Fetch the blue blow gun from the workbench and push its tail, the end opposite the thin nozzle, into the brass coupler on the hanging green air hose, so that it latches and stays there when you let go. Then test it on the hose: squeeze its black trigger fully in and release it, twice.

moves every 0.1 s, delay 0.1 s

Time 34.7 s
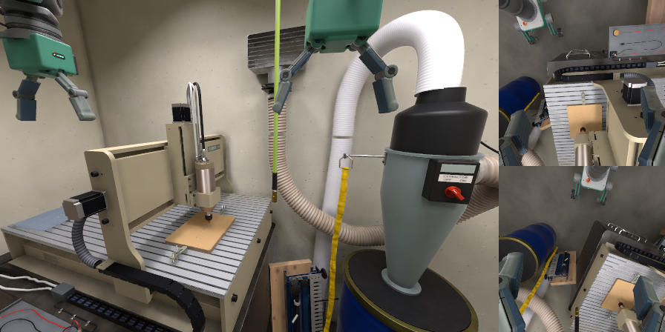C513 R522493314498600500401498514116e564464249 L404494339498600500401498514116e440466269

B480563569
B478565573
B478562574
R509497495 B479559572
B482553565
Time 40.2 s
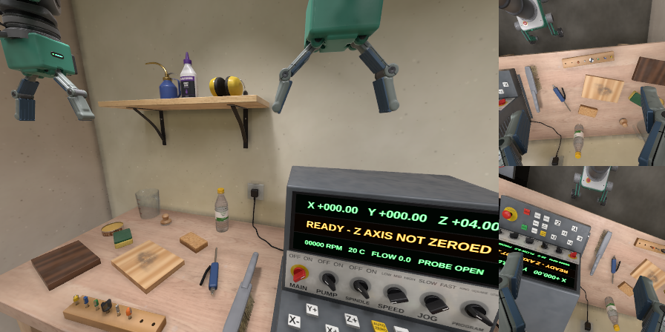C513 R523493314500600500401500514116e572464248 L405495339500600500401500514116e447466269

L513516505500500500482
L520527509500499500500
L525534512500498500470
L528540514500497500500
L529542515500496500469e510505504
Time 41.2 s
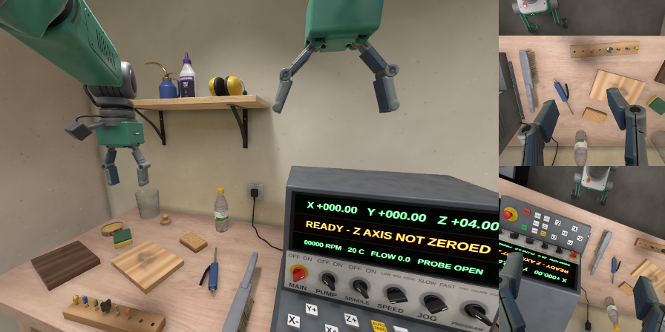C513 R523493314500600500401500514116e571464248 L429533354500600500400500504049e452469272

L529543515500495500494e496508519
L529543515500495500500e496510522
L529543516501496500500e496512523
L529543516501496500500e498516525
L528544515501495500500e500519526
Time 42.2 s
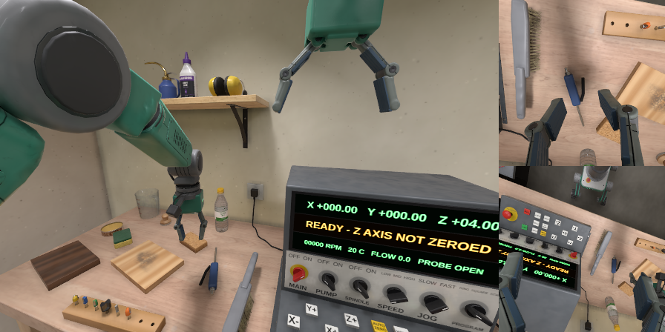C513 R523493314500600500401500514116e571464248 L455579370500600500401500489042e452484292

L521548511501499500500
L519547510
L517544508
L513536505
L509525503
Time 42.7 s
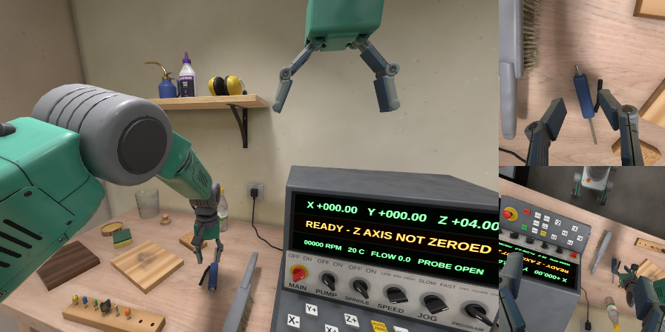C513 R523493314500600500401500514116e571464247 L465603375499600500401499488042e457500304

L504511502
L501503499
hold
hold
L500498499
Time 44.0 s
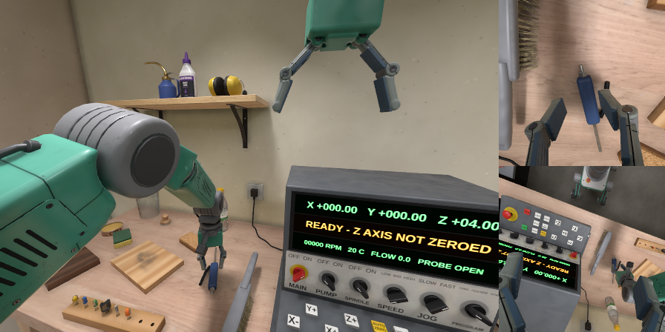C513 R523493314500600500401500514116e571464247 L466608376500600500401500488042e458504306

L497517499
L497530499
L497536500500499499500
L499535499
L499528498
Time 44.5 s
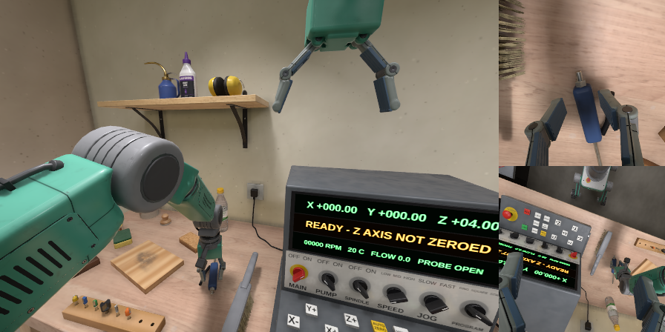C513 R523493314500600500401500514116e571464247 L465621376500600500401500487042e457511310

L500522498
L500516498
R500499498 L500508499
hold
hold
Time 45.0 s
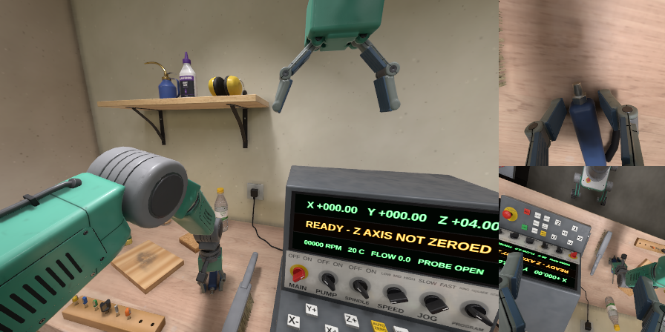C513 R523493314500600500401500514116e571463247 L465630376500600500401500487043e457518313

L500498498500500500460
L501498498500500500460
L501499499500500500460
hold
L500499499500500500460
hold
L499498498
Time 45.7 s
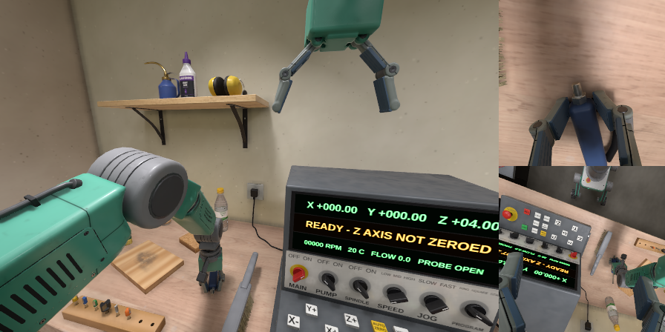C513 R523493314500600500401500514116e571464247 L465631376500600500401500487030e457519313

hold
hold
hold
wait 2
R501504499500501501489 L500488499500501500500
R502509499499503503482 L500476499
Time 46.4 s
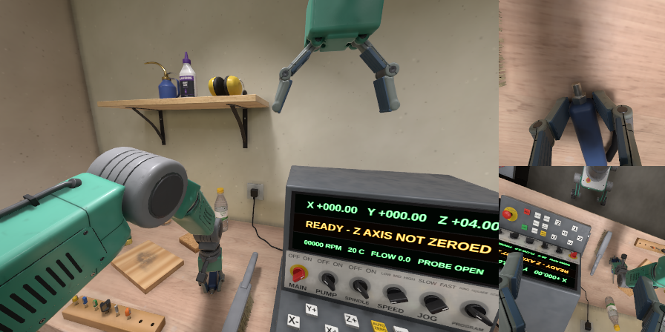C513 R523493314500600500401500514116e571464247 L465630376500600500401500487030e457518313

R503511499498506506500 L501460500500499499500
R504510499498508509474 L501451499499496497500
R503509500497510511500 L501450499497492492500
R503509500497511511486 L501457498495489488500
R501509500497511511500 L501464499495487486500
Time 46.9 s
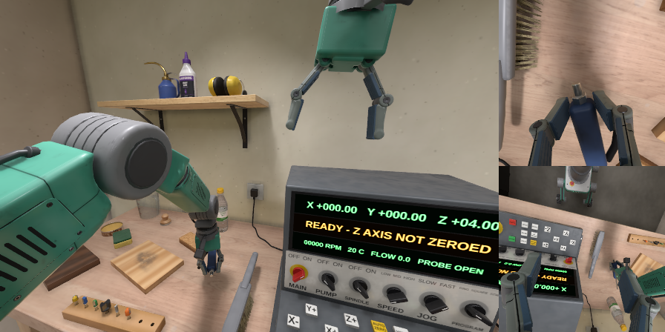C513 R525500315484599496405486529083e579464247 L466608376510599496403509478030e450504309

R501510500496511512492 L501467499495486486500
R502509500496511512500 L501468497495486486500
R502509500497511512493 L502467496495487485500
R502509500497511512500 L502467494495487485500
R502509499497511512493 L502467493495487485500e478487495
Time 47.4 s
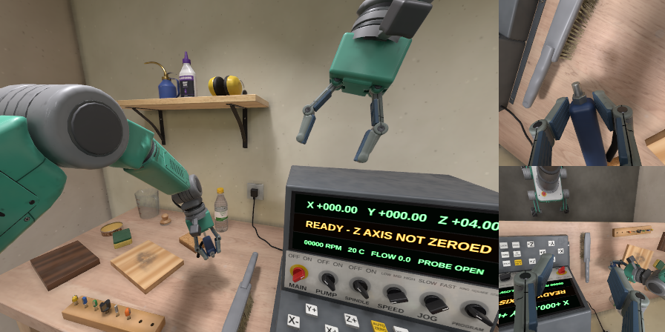C513 R525505315463593495418470548067e590466246 L466592375537593493417530454030e437496307

R502509500497511512500 L503469491495486486500e480487493
R502509500497510512500 L504469490495486486500
R503509500497510511500 L504470488495487486500
R502508500497511511500 L504470487495487486500
R502508500496511512500 L504471484495487486500
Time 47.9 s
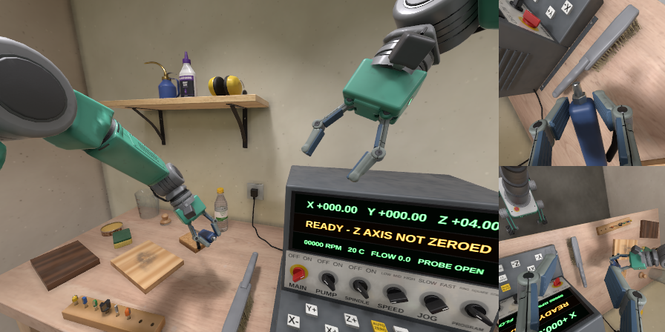C513 R526510316446584498434459563060e599468244 L468579371558582497437542435030e427488302

R502508500496511512500 L504471483495487486500
R503509500497511512500e522510500 L505473482495487486500
R503509500497511511500e522511500 L506474481494487486500
R503509500497511512500 L506475479495486486500
R502509501497511512500 L506476478495487486500
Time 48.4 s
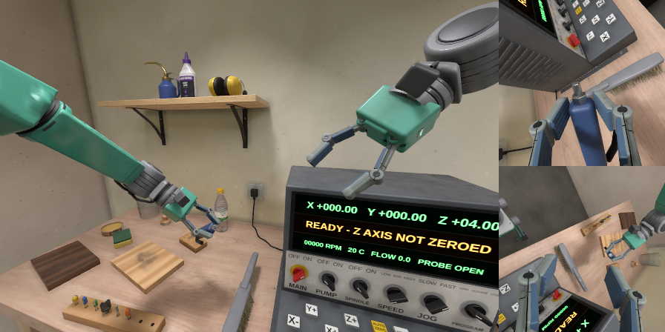C513 R528516317429570506460452578060e612473242 L471565362577563508470548417030e411479291

R502509500497511511500 L506477477495487485500
R502509500496511511500 L506477476495487486500
R503509501497510511500 L506476474495487486500e470496480
R503509501497509510500 L506475473495488488500
R503509500498507507500 L507477475497492491500
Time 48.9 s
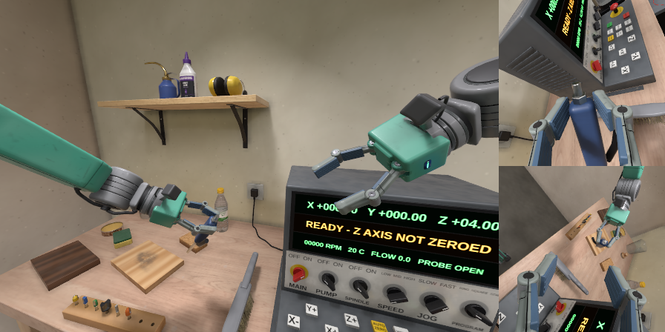C513 R529521319418556516484452586060e621479240 L474553350587544523502543410030e394476280

R503510500499505504500 L505481479499496495500
R502507500500502502500 L503488488
L501495495
hold
hold
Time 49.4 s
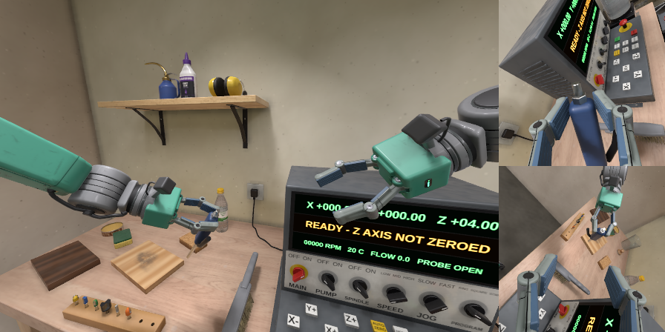C513 R530525319417552519490452587060e624481241 L476549344588540525507542410030e390475275

R499498498500500500500
hold
B498500498
B490497490
B479493480
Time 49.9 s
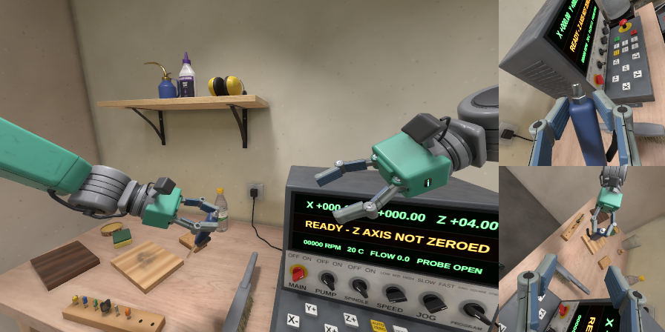C514 R529525319417552519490452587060e624481240 L476549344588540525507542409030e390474274

B468489469
B458486459
B448483450
B441482443
B437481438
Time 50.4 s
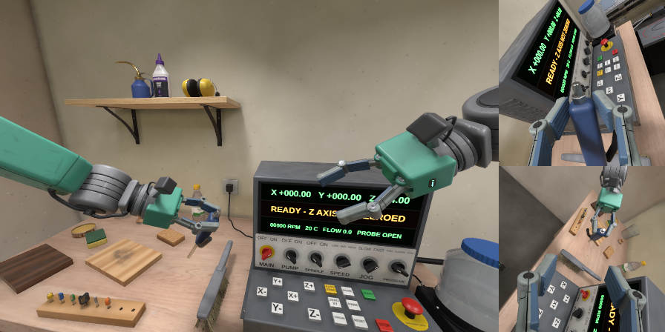C514 R530524319417552519490452587060e625481239 L477549344588540525507542410030e391474274

B434481435
B432481434
B433482436
R497498498 B437482439
B443483444
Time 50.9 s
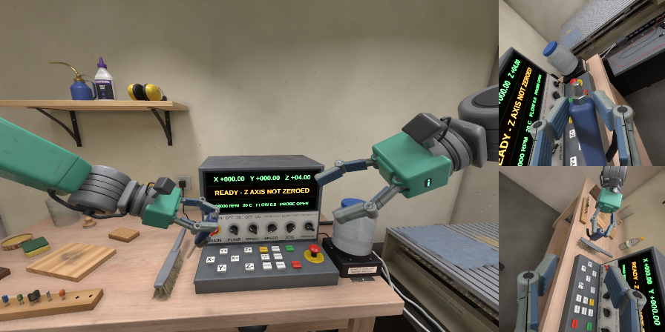C513 R529524319417552519490452587060e621481247 L476548344588540525507542410030e387475276

B451485451
B459487459
B470490470
B481493481
B491496491
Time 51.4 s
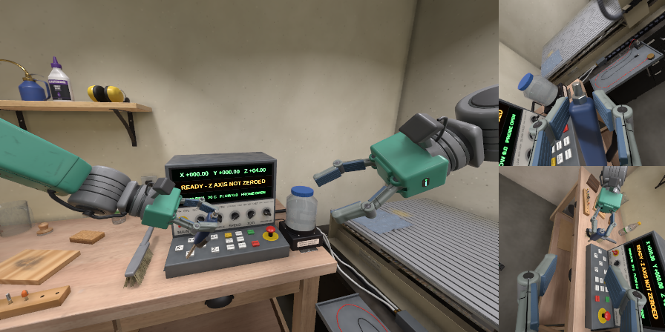C513 R529524320417552519490452587060e621481244 L475548345588540525507543410030e388475277

B495494492
B492487486
B486477475
B479467465
B472458455
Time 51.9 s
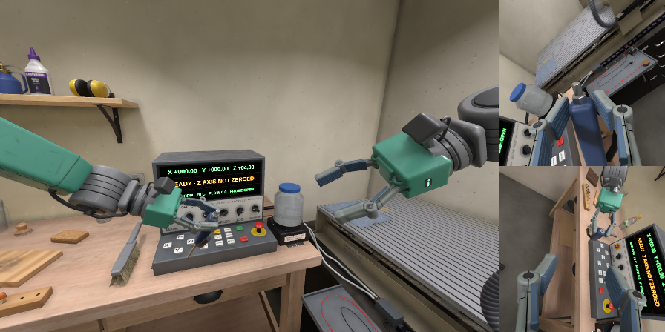C514 R530524319417553519489453587060e629481239 L477549344589539525507542409030e395474274

B467452448
B463447442
B461446438
B459445436
B459445435
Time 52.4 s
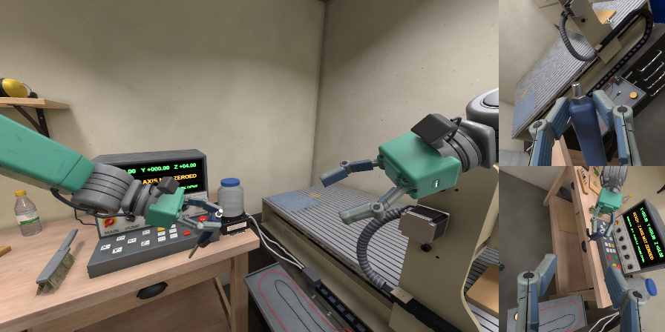C514 R531524319417552519490452587060e624481239 L477549344588541525506542410030e390474274

B460446437
B463450442
B467454448
B473460455
B479468464
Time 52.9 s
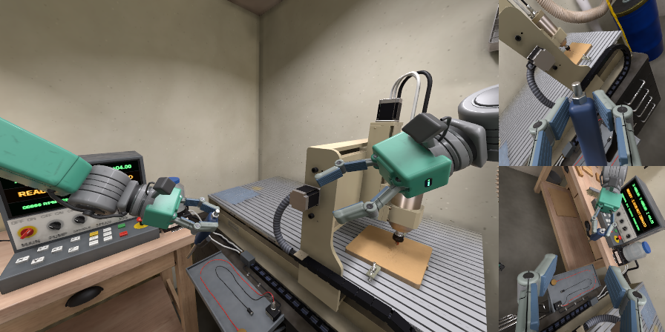C513 R529524319417552519490452587060e621481242 L475548345588540525507542410030e388475276

B485477474
B491487485
B497493493
B501491491
B502480482
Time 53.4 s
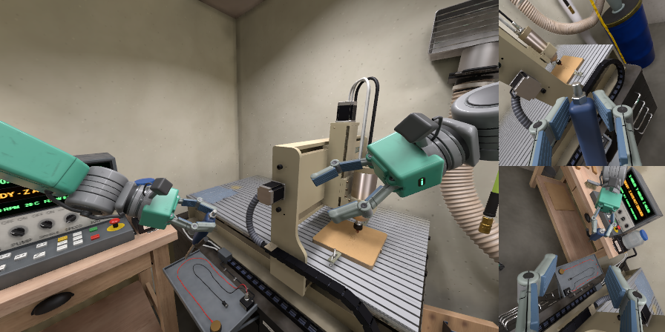C513 R528524320417552519490452587060e620480243 L474549345588540525507542410030e387475276

B503467471
B503455461
B503445453
B503438446
B503434441
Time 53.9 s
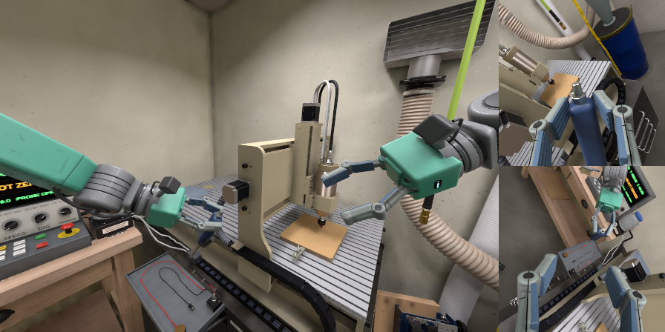C514 R533524319417553519490452587060e626482241 L479549344588540525507542409030e391474273

B502432437
B502432436
B502433436
B502436439
B502440444
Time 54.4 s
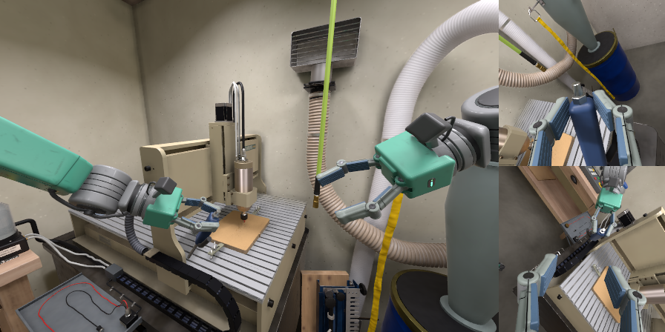C513 R529524319417552519490452587060e623481240 L476549344588540525506542410030e389474275

B503446451
B503455459
B502465468
B501477479
B501489490
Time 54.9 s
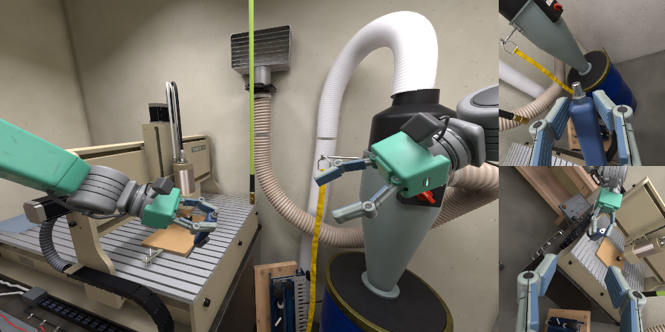C513 R528525319416552519490452587060e619480241 L474549345588541525506542410030e386475275

hold
hold
hold
hold
hold
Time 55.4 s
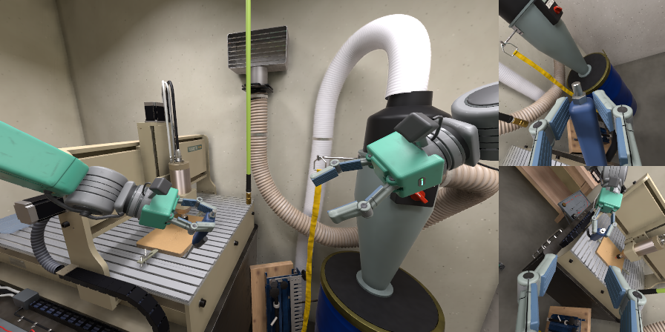C513 R528524319417553519490452587060e624480241 L475549345588539525507542410030e390475275

hold
hold
hold
hold
hold
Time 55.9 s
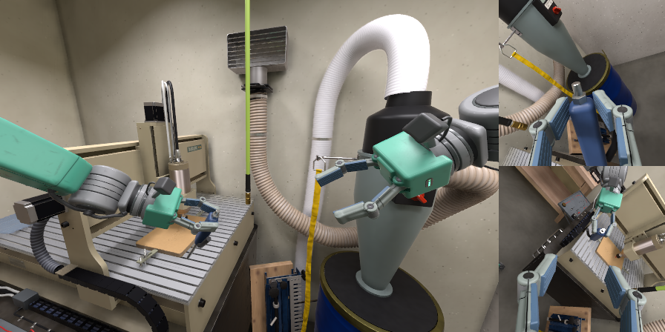C513 R530524319417552519490452587060e623481241 L476549344588540525507542410030e390475275

R497502508 L501502504 B500500500
R495506518500502501500 L504507510500499499500
R492511532499505505500 L508512518499498497500
R491514541498508508500 L510516524498496495500
R490516545497511511500 L511519528497493493500
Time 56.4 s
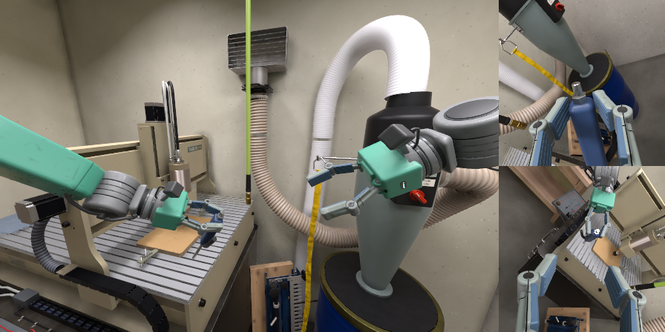C513 R527528329416549522496453588060e622483247 L478553350589538526509541409030e391478281

R490515545497513513500 L512520530497491490500e496535537
R490515544497514514500 L513521531496490489500e498538537
R491514544497515514500 L513521531496490489500e502538535
R491515544497515514500 L513521532496490489500e507537533
R491515544497515514500 L513521532496489488500e512536531
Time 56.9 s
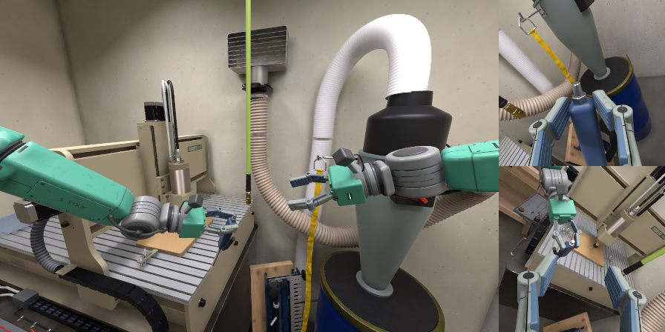C513 R521537354414530541529462588060e622500269 L485565368589524539532530410030e390498301

R491515544497515514500 L513521532496489488500
R491514544497515514500 L512520532496490489500
R491514544498515514500 L511519533496490489500
R491514544498515514500 L510519534496490489500
R491514545497515514500 L509518535496490489500
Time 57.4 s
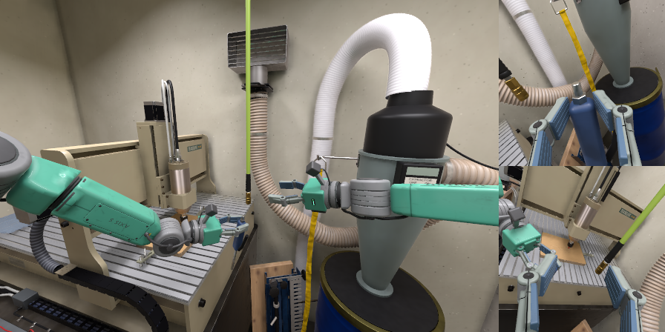C513 R516545375421515559555476580060e620521282 L491576384585511552550516415030e396512311

R490513544497515514500 L508517536496490489500
R488513544497515514500 L507516536496490490500
R485513545498514514500 L505516536497492491500
R482512544499511511500 L504513534498495494500
R480511541499508507500 L502511530
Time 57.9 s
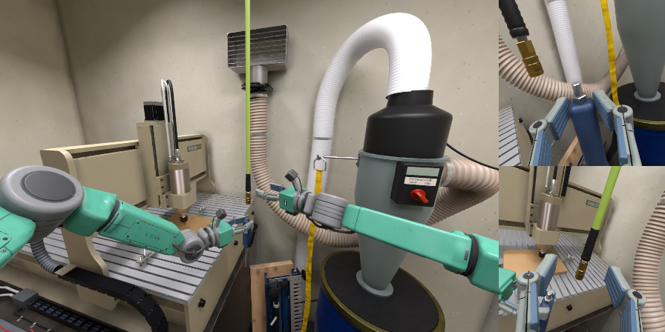C514 R510553399435502576576496565060e606552294 L494586403577501564564501423030e406529319

R481506532500505504500 L501506523500499499500
R485502521 L501504516
R492499509 L501500507
L502498501
hold
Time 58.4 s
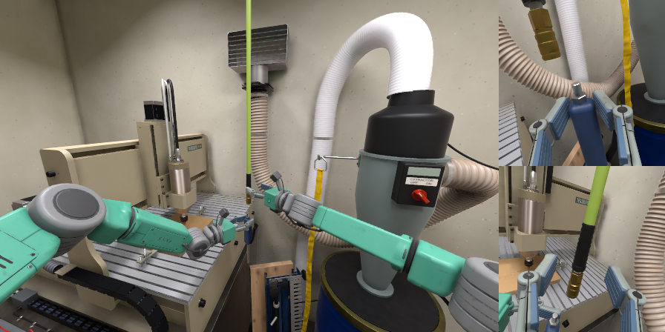C514 R502556411439500579579500561060e587558300 L494590413576500565565500424030e413538322

hold
hold
hold
L501497497
R501497497 L502497497
hold
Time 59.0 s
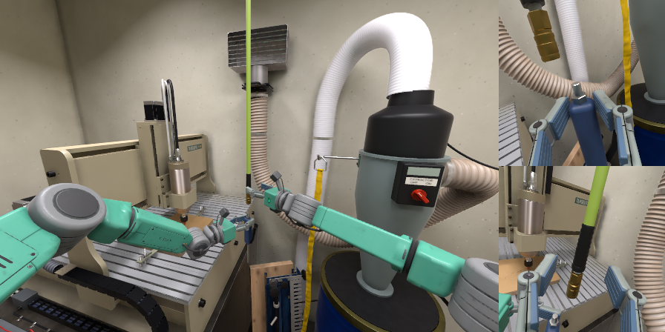C514 R502556411439500579579500561060e587559300 L494589412576500565565500424030e413538322

hold
hold
R498499502 L501498502
R493499508500500500491 L501498507
R488500514 L501498512
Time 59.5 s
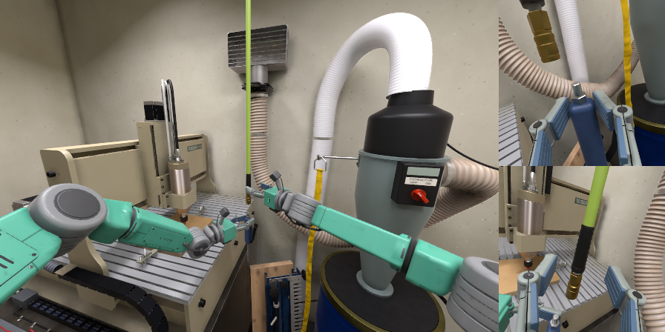C514 R502556412439500579579500561060e586558300 L495589414576500565565500424030e413538322

R486501517499500500485 L501498514500499500500
R487500515 L502498513
R491497511500500500500 L502498510
hold
R501498499
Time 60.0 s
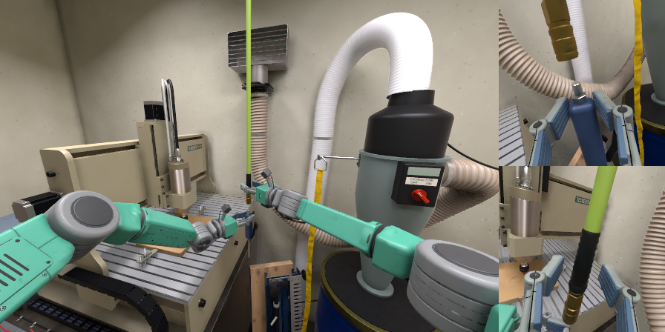C514 R495556421439500579579500561045e570552302 L495590421576500565565500424030e419542323

hold
R502499496500500500460 L501497498
R501499496500500500460
R501499496500500500460
hold
